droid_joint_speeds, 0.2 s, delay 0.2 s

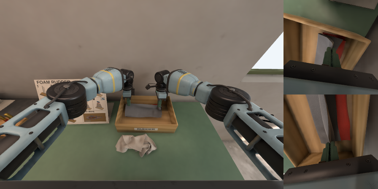R joints 100 10 -95 47 94 -88 -55, 590 -121 85, -18 0 -98, 98 3 -18, 3. L joints 103 2 -105 37 -75 84 -56, 599 89 88, -18 -1 -98, 98 2 -18, 3. Torso joints 465. Base. Head 0 43. Camera 158 0 588, 73 0 -68, 0 -100 0

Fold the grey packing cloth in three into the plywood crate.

[-0.11, -0.01, 0.00, -0.05, -0.10, 0.21, -0.03, 0.95, -0.13, -0.11, -0.03, -0.22, -0.06, -0.13, -0.10, 0.95, 0.004, 0.000, 0.000, 0.00, 0.00, 0.00]
